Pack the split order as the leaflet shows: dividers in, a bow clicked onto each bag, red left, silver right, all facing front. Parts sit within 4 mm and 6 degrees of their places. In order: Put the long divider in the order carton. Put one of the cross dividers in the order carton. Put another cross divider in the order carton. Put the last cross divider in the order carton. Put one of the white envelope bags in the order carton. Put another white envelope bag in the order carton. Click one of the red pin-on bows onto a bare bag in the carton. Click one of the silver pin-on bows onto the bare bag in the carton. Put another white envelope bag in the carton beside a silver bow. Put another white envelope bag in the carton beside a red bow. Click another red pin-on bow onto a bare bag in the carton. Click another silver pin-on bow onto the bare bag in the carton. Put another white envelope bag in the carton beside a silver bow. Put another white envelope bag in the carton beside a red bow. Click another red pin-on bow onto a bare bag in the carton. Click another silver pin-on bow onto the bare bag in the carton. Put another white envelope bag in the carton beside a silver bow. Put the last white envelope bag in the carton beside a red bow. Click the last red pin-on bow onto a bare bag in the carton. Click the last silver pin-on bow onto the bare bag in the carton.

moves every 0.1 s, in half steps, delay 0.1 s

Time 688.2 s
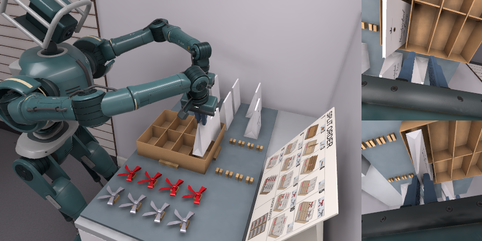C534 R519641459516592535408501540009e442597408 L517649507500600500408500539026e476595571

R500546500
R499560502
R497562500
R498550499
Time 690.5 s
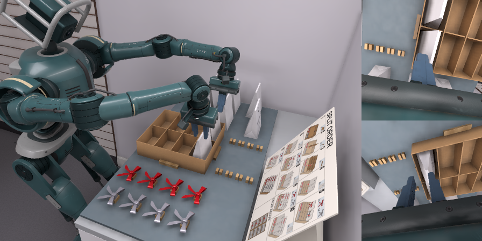C534 R517650443510597522408501539026e441599404 L538650491490597476408500540000e481604545

R492572393474498512500
R492570401475498510500
R494570424481500507500
R496568446488500505500
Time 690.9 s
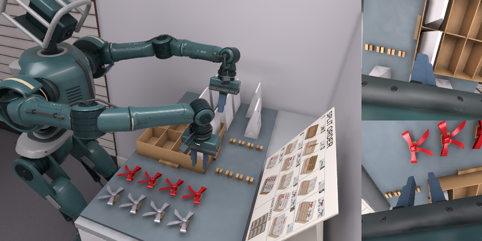C534 R516663424503600506407500538026e441604402 L538650491490597476408501540000e481604545

R498558472492500503500
R501546490
R500526500
hold
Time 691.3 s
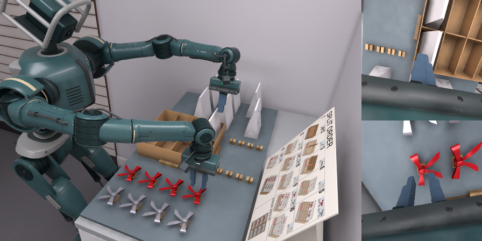C534 R515676416500600500408500538026e442610402 L538650491490597476408501540000e481604545

R500500500
hold
R502500501
R502514501
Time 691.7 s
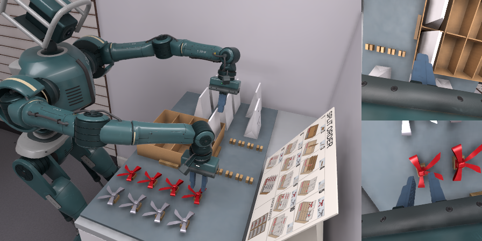C534 R515677416500600499408500538026e442610402 L538650491490597476408501540000e481604545

R503528503503500500500
R502532501
R500526500
R500522500
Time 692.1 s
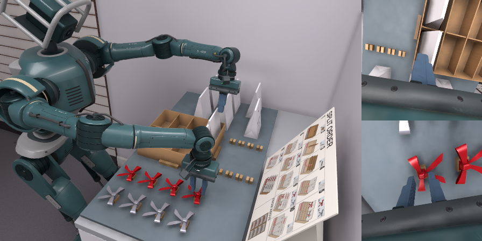C534 R516682417500600501408500538026e443613403 L538650491490597476408501540000e481604545

R499520502
R499514502
hold
hold
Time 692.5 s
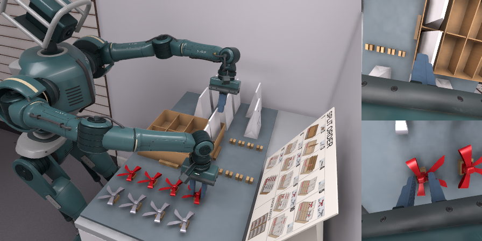C534 R515686417500600501408500538026e443615403 L538650491490597476408501540000e481604545

R500500500500500500482
hold
hold
hold
hold
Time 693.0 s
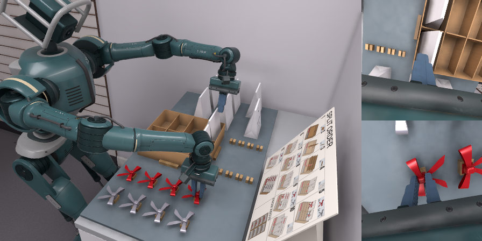C534 R515686417500600501408500538015e443615403 L538650491490597476408501540000e481604545

hold
hold
hold
R500500500500500500496
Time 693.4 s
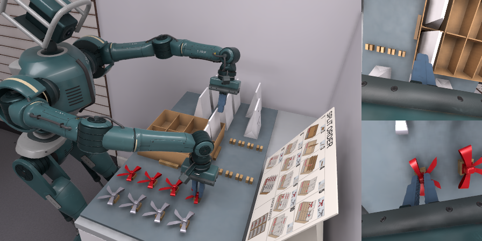C534 R515686417500600501408500538010e443615403 L538650491490597476408501540000e481604545

hold
R501496498 L500502500
R501488498 L500506500
R500472500498502499500e495478496 L500516500
R497456500500502497500e492464491 L499522502
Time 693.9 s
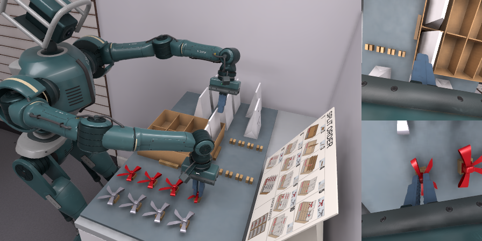C534 R516684417500600501408500538008e443615403 L538651491490597476408501540000e481605545

R491440508497500492500e481452476 L497530500
R483428517493500484500 L498536499
R473428532488500471500 L500538500
R462436541484500463500 L499536502
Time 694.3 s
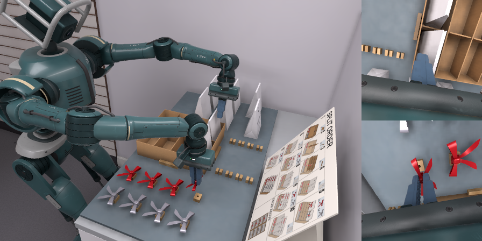C534 R513671419510599497408510539008e439605398 L538658491490597476408501540000e481607546

R454440550481500457500 L500532500
R449442559479500451500 L500526500
R451448569479500448500 L500518500
R461458580481500449500
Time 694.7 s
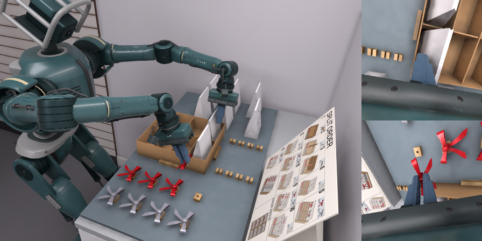C534 R503658430542589482418546535008e428590391 L538664491490597476408501540000e482611547

R483472588482500456500
R505490596484500460500e550482583
R522504603486500464500e565500606
R531512608486500467500e567516618
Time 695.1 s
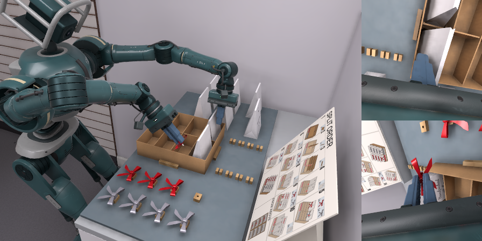C534 R501653449568568472437573526008e432582401 L538664491490597476408501540000e482611547

R535514609488500468500e560528623
R537516611488500468500e551538628
R535516609488500468500e540546629
R534516611488500468500e531562621
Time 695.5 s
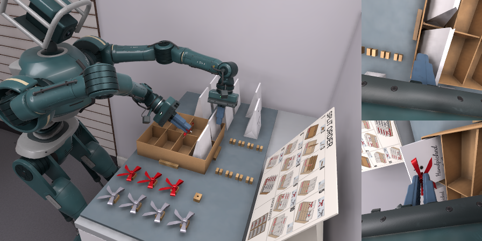C534 R509657472581548466456588519008e445587427 L538664491490597476408501540000e482611547

R535514607489500470500e522578606
R536514599489500472500e514592591
R535512582490500475500e505590571
R533512560492498482500e504598538
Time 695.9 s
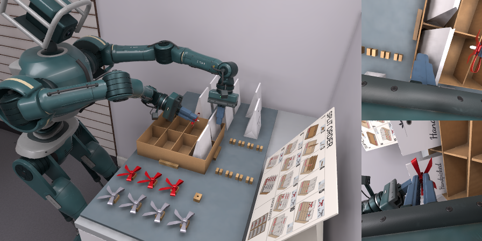C534 R516660494589527463475596512008e450603450 L538664491490597476408501540000e482611547

R532510530493500489500e502582510 Le499498502
R529510503497500495500e501552498
R519504493e501516496
R509502492
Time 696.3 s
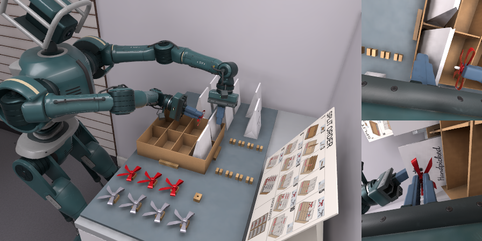C534 R522661500591519462483598508008e451619456 L538664491490597476408501540000e482611547

hold
hold
hold
R507500498 L503498500
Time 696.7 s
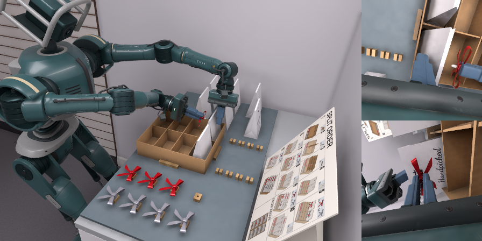C534 R523662499591519462483598508008e451619455 L538665491490597476408501540000e482610547

R513502498
R514502496 L500500500
R512502495
R514502493 L497500503
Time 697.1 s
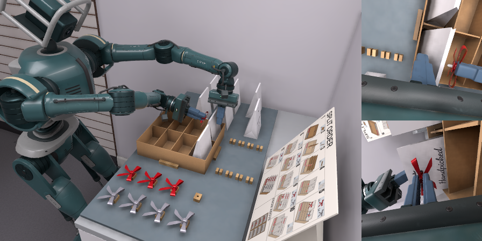C534 R525662499591519462483598508008e451620456 L538664491490597476408501540000e482610547

R515504495 L496500502
R515504495 L496500502
R512504495 L496500502
R510502495 L496500502
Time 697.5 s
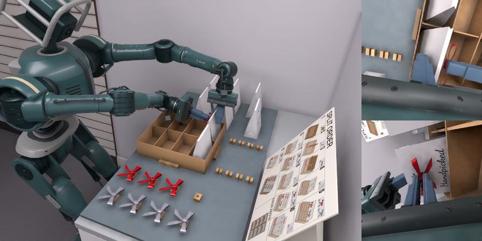C534 R528662497591519462483598508008e451620456 L538664491490597476408501540000e482610549

R510502495 L496500502
R511502496 L496500502
R511504496 L495500503
R512504495500502500500 L493500502
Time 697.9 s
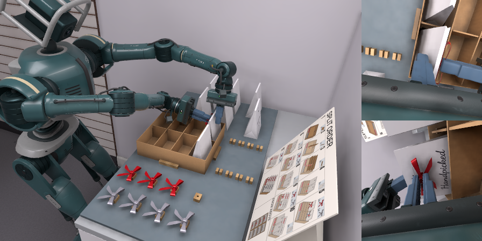C534 R530663497591519463483598508008e451621456 L537664492491597476408502539000e482610550

R515504492 L490500502
hold
R512504492500500500500
R505504494 L494500498
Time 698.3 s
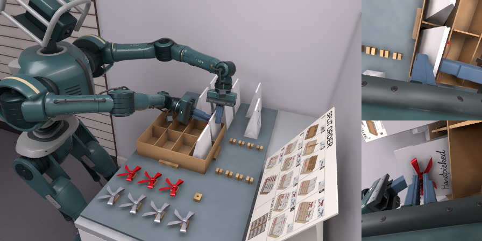C534 R530663497591519462483598508008e450621456 L537664492492597475408503539000e482610551

R501502496 L498500496
R497502497 L502500494
R496500499 L504500495
L504500498
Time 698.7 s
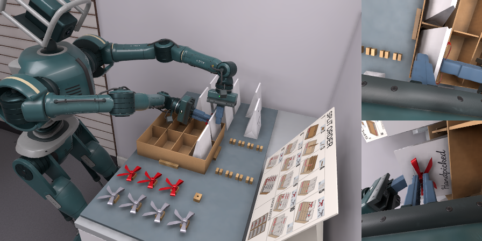C534 R530663497591518462483598508008e450621456 L538664491491597476408501540000e482610549

hold
R499500502
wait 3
R500502500500500500517 L498500493
L496500483
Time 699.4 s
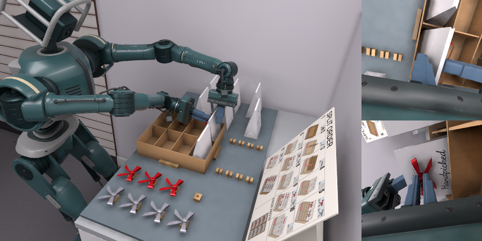C534 R529663497590519462483598508008e450621456 L538664491490597476408501540000e482610548

L489502470
R500498500 L484502457
R495498503 L479500445
R488496505 L475500437
